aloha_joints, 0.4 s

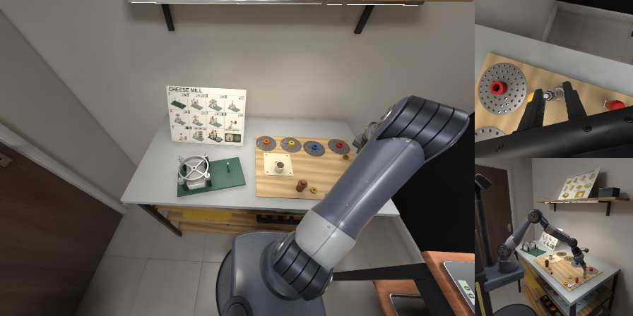R joints 41 47 73 -17 32 -151, 516 -435 94, 26 -42 -87, -85 -53 0, 29. Torso joints 521. Base. Camera 17 154 680, 62 2 -78, 3 -100 0
[0.709, 0.826, 1.276, -0.289, 0.555, -2.633, 0.26, 0.521, 0.000, 0.000, 0.000]

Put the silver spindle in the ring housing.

[0.709, 0.826, 1.277, -0.289, 0.555, -2.633, 0.00, 0.521, 0.000, 0.000, 0.000]
